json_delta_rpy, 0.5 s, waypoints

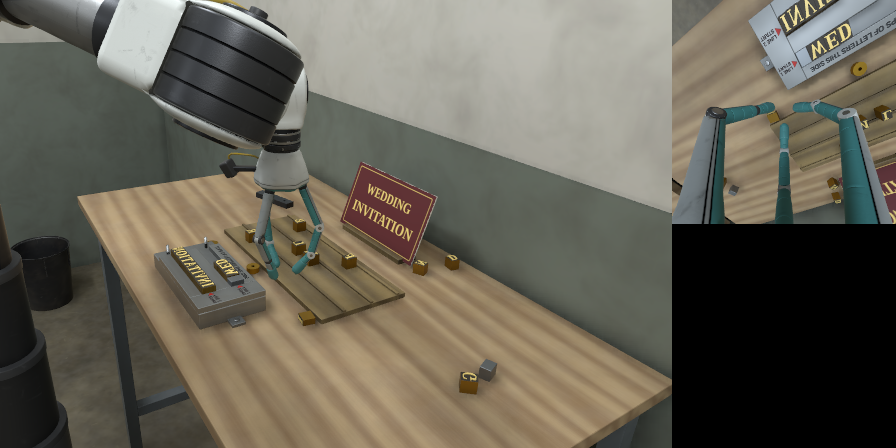R 427 -221 89, -1 -2 -100, 87 49 -1, 32, tips 0 -23 200, 19 11 199, -19 12 199. Base. Camera 45 -955 529, 51 76 -40, 84 -54 3

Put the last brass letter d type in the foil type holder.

{"arm": {"position": {"x": -0.2, "y": -0.3, "z": 0.1}, "index": {"index_x": -0.3, "index_y": -0.3, "index_z": 0.0}, "middle": {"middle_x": 0.1, "middle_y": 0.0, "middle_z": 0.1}}, "base": {"forward": 54.0, "left": -110.0, "turn_left": 0.0}}
